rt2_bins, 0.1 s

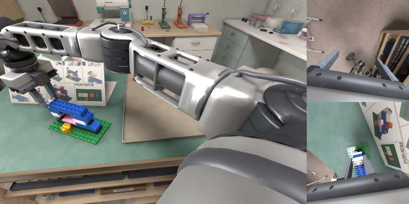R 586 -70 105, 0 0 -100, 41 -91 0, 30. L 300 471 123, 0 0 -100, 72 -69 0, 110. Base. Head -47 42. Camera 97 -61 405, 51 -54 -67, -73 -68 0

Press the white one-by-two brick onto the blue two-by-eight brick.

0 128 128 125 128 128 128 208 128 128 128 128 128 128 0 128 128 128 128 128
